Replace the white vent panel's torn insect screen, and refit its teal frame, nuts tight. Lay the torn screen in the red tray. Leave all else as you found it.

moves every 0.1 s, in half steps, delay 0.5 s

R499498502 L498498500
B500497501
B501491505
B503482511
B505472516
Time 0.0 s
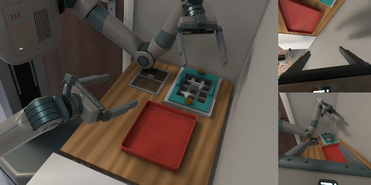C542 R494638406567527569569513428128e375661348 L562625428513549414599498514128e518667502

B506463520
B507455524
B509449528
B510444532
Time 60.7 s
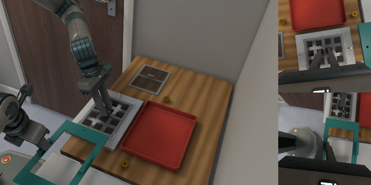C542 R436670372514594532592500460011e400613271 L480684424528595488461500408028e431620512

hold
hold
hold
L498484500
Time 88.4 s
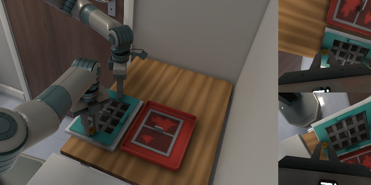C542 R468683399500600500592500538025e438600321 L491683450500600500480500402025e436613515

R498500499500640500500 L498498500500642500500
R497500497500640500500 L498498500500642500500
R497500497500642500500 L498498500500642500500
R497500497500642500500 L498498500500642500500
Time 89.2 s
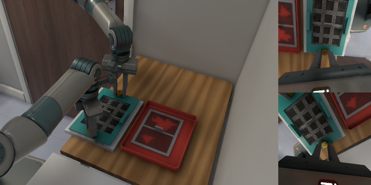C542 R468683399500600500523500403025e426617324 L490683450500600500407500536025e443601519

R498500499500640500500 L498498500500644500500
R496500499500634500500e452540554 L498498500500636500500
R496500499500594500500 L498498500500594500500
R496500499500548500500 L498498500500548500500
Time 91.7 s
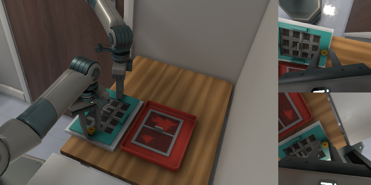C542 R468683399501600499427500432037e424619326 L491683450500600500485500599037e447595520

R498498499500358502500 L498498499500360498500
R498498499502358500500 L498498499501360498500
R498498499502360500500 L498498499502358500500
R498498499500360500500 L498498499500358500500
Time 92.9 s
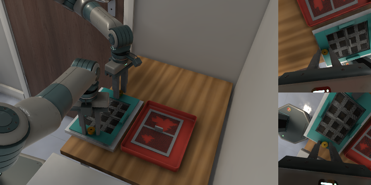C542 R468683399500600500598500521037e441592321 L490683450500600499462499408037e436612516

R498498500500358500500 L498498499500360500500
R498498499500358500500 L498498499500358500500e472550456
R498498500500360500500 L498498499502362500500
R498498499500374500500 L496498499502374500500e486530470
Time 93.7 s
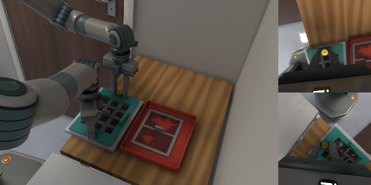C542 R468683399500600500463500593037e446580324 L491683450500600499597500477037e426629504

R498498499500518500500 L498498499500518500500
R498498499500554500500 L498498499500556498500
R498498499500582500500 L498498499500582498500
R498498499500608500500 L498498499500608500500
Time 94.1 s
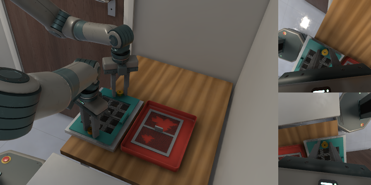C542 R468683399500600500419500558026e448577325 L490683450500600500594500533026e424633500

R498498499500626500500 L498498499500626500500
R498498499500636500500 L498498499500636500500
R500498498500640500500 L498498499500640500500
R498498499500642500500 L498498500500640500500e536444534
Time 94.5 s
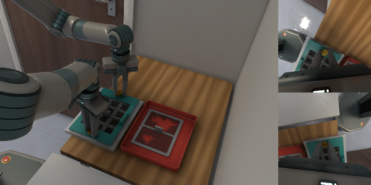C542 R468683399500600500435500576025e447578325 L490683450500600500600500509025e425630503

R498498499500642500500e483540492 L498498500500640500500
R498498500500642500500 L498498500500642500500
R498498499500642500500 L498498500500642500500
R498498499500642500500 L498498500500642500500
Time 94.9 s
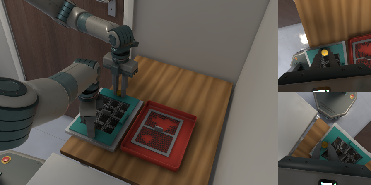C542 R468683399500600500509500600025e445583323 L490683450500600500576500435025e431622510

R498498499500642500500 L498498500500640500500
R498498499500642500500 L498498500500640500500
R498498499500642500500 L499498502500642500500
R498498499500640500500 L499498502500642500500
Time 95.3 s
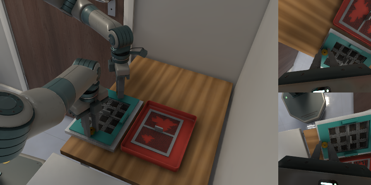C542 R468683399500600500582500557025e443590322 L490683450500600500500500400025e436613515

R496498499500640500500 L499498502500642500500
R496498499500642500500 L499498502500642500500
R497498497500642500500e469554506 L499498502500642500500
R497498497500642500500 L499498502500640500500
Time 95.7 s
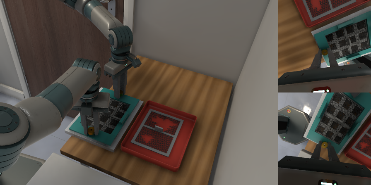C542 R468683399500600500597500474025e439596321 L490683450500600500424500435025e440606517

R497498497500642500500 L500498502500640500500
R497498497500642500500 L500498502500642500500
R498498499500642500500 L500498502500642500500
R498498499500642500500 L500498502500642500500
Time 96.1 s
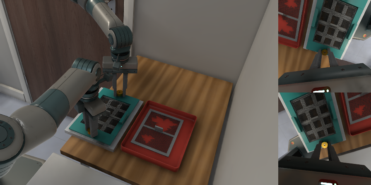C542 R468683399500600500543500410025e435605321 L490683450500600500401500516025e443600519

R498498499500642500500 L500498502502642500500
R498498499500640500500 L500498500500642500500
R496498499500632500500 L500498500500634500500
R496498499500594500500 L500498500500592500500
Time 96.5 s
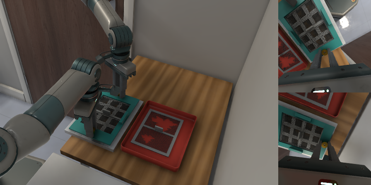C542 R468683399500600500459500409025e429614323 L490683450500600500448500586025e446596520

L500498500500548500500
hold
hold
hold
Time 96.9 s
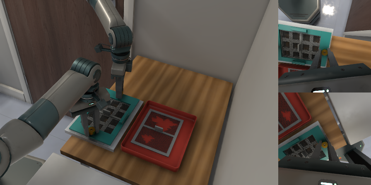C542 R468683399500600500404500470025e422623327 L490683450499600500531500595025e448592520

R498498499500452500512 L500498500500452498512
R498498499500404500500 L500498500500402498500
R500498498500370500500 L500498498500368500500
R500498498500362500500 L497496497500360500500
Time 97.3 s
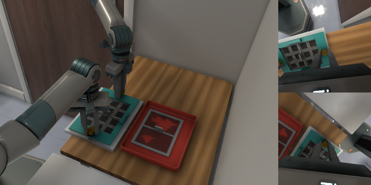C542 R468683399500600500400500491025e420625329 L490683450499600500550500587025e449591520

R498498499500360500500 L497498497500360500500
R498496499500358500500 L498498499502358500500
R498496499500358500500 L498498499502358500500e492522494
R498496499500358502500 L498498499500358500500
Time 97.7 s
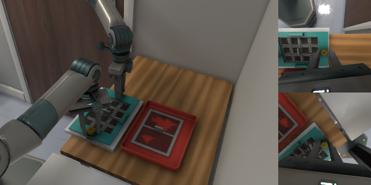C542 R468684399500600500414500448037e424620326 L491683450500600500507500600037e448593520

R498498499500360502500 L498498499500360500500
R498498499500360502500 L498498499500358500500
R498498499502360500500 L498496499502358500500
R498498499502358500500 L498496499502358500500
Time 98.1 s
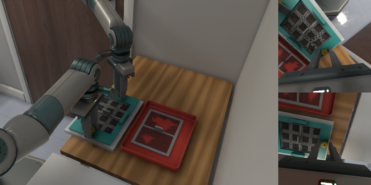C542 R468683399501600499484500401037e431610322 L491683450500600500428500570037e445597519

R500498498500358500500 L498498499500360500500
R498498499500358502500 L498498500500358500500
R498496500500358502500 L498498500500358500500
R498496500500358500500 L498498499500358500500
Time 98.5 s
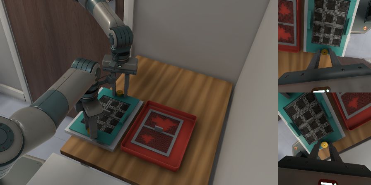C542 R468684399500600500564500424037e437602321 L490683450500600500400500490037e443602519

R498496499500358500500 L498498499502360500500
R498498499500360500500 L498498499502360500500
R500498498500360500500 L498498499502358500500
R500498498500360500500 L498498499500358500500
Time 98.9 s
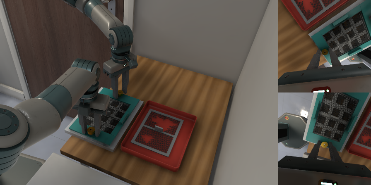C542 R468684399500600500600500500037e441594321 L491683450500600500443500418037e439608517

R498498499500358500500 L498498499500358500500
R498496499500358500500 L496500499500358500500
R498498499498358500500 L498498500502358500500
R498498499498362500500 L498498500502362500500e473548457
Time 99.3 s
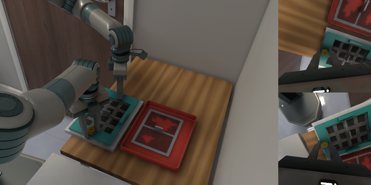C542 R468684399500600500565500576037e444587322 L491683450500600500525500403037e435615514

R498498499500374500500 L498498499502374500500
R498498499500390500500 L496498499502390500500
R498498499500414500500 L498498499502414500500
R498498500500438500480 L498498499502440500480
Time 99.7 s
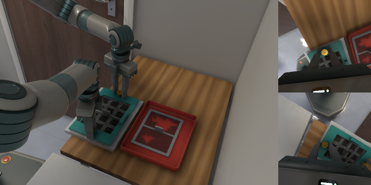C542 R468683399500600500484500599037e446581324 L490683450499600499590500457037e429624508

R498496500500478500500 L498498499502480500500
R498498499500518500500 L498498499500518498500
R498498499500556500500 L498498499500556498500
R498498499500582500500 L498498499500582498500e526462537
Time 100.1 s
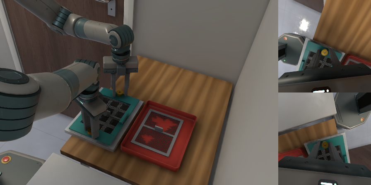C542 R468684399500600500424500565037e447577325 L490683450499600500597501525037e424632501

R498498499500608500500 L498498499502608500500
R498498499500626500490 L498498499500626500490
R498498499500636500500 L498498500500636500500
R498498499500640500500 L498498500500640500500
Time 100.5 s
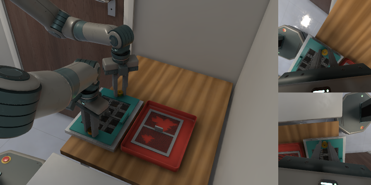C542 R468684399500600500425500567025e447577325 L490683450500600500597500523025e424632501

R498498499500642500500e485540491 L498498500500642500500
R498498499500642500500 L498498500500642500500
R498498499500642500500 L498498500500642500500
R498498499500642500500 L498498500500640500500
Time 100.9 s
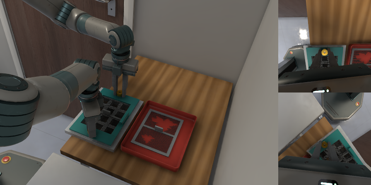C542 R468684399500600500487500599025e446581324 L490683450500600500588500453025e430623509

R498498499500642500500 L498498500500640500500
R498498499500642500500 L498498500500642500500
R498498499500642500500 L498498500500642500500
R498498499500642500500 L498498500500642500500
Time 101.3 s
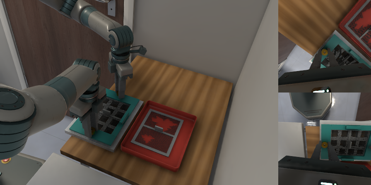C542 R468684399500600500567500574025e443588322 L490683450500600500522500402025e435615514

R498498499500642500500 L499498502500642500500
R496498499500642500500 L499498502500642500500
R498498499500640500500 L499498502500640500500
R498498499500640500500 L499498502500640500500
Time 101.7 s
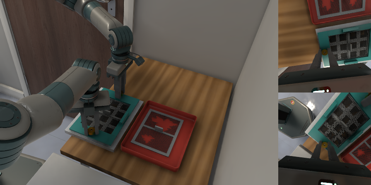C542 R468684399500600500600500496025e440594321 L490683450500600500440500420025e439608517

R498498499500642500500 L499498502500642500500
R497498497500642500500e466554511 L498498500500642500500
R498498499500642500500 L500498500500642500500
R496498499500642500500 L500498500500642500500
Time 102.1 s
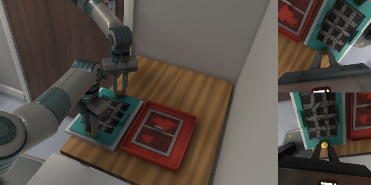C542 R468684399500600500562500421025e436602321 L490683450500600500400500494025e443602519

R496498499500642500500 L500498500500642500500
R498498499500642500500 L500498500500642500500
R498498499500640500500 L500498500500640500500
R498498499500634500500 L500498500500632500500
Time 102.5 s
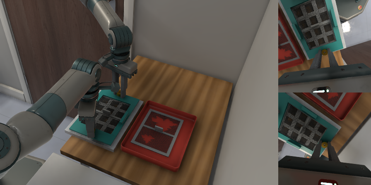C542 R468684399500600500480500402025e431611322 L490683450500600500431500572025e445597520

R498498499500594500500 L500498500500594500500
hold
hold
R498498499
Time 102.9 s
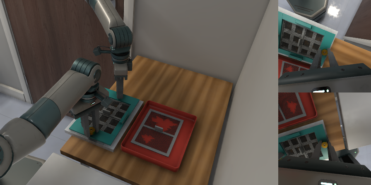C542 R468684399500600500412500452025e424620326 L490683450500600500511500599025e448593520

hold
R498498499500492500512 L500498500500492500512
R498498499500452500500 L500498500500452500500
R498498499500406500500 L498498499500406500500
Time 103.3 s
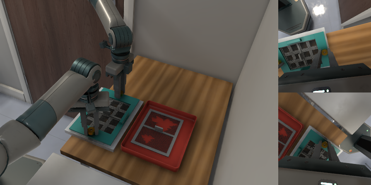C542 R468684399500600500400500491025e420624328 L490684450500600500550500587025e449591520

R498496499500374500500 L497498497500374500500
R498498499500362500500 L498496499502362500500e493518496
R498496499500360500500 L498498499502360500500
R498498499500360500500 L498498499500358500500
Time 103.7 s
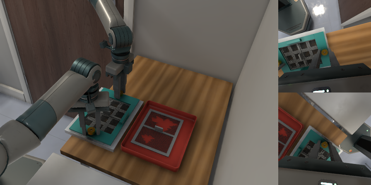C542 R468684399500600500402500483037e421623328 L491684450500600500542500591037e449591520

R498498499500360500500 L498498499500358500500
R498498499500358502500 L498496499500358500500
R498496499500358502500 L498498499502360500500
R498496499500358502500 L496498499502360500500
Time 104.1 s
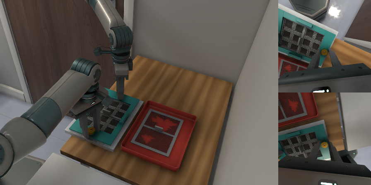C542 R468684399500600500444500417037e428615323 L491683450500600500464500593037e447594520

R498498499502360501500 L498498499502358500500
R498498499502360500500 L498498499500358500500
R498498499500358500500 L498498499500358500500
R498498499500358500500 L498498500500358500500
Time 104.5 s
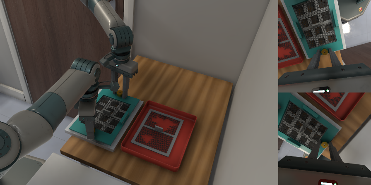C542 R468684399500600499527499404037e434605321 L490683450500600500406500533037e444599519

R498498500500358500500 L498498500502358500500
R500498498500360502500 L498498499502358500500
R498496499500358500500 L498498499502360500500
R498496499500358500500 L498498499500360500500
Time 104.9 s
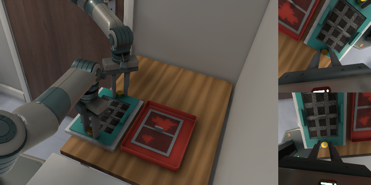C542 R468684399501600500591499458037e439597321 L490684450499600500414499450037e441605518

R498496499500358500500 L498498499500358500500e479538481
R500498498500360500500 L498498499502358500500
R498498499498360500500 L498498499502358500500
R498498499498358500500 L498498499502358500500
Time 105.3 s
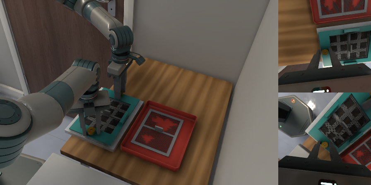C542 R468684399500600500591500542037e443590321 L490683450500600500482500402037e437611516

R498498500500358500500 L498498499501358498500
R498498499500360500500 L498498499501362498500
R498498499500374500500 L498498499502374500500
R498496499500390500500 L498498499500390500500
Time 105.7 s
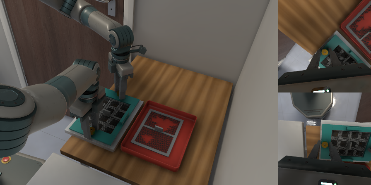C542 R468684399500600500527500596037e445583323 L490684450499600500564500423037e433618512

R498498499500414500500 L498498499500414500500e483530467
R498498499500440500480 L496498501502440500480
R498498499500480500500 L498498500502480500500
R498498499500518500500 L498498499502518500500
